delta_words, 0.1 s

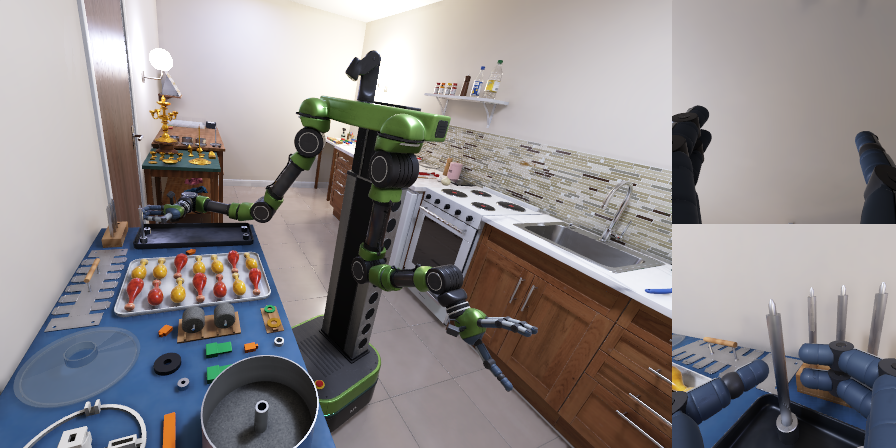R -676 541 1090, -61 0 -79, -79 1 61, 24, tips 0 -21 129, 12 20 130, -12 20 130. L 464 461 490, 47 -8 -88, 4 100 -7, 126, tips 0 75 145, 12 -74 147, -12 -74 147. Base. Camera 652, 6 39 92, 99 -15 0

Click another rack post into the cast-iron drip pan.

R left 33 up 1 away 27 cw 6 open 1t500500500i500500500m500500500 L right 0 tipaway 0 B500500500
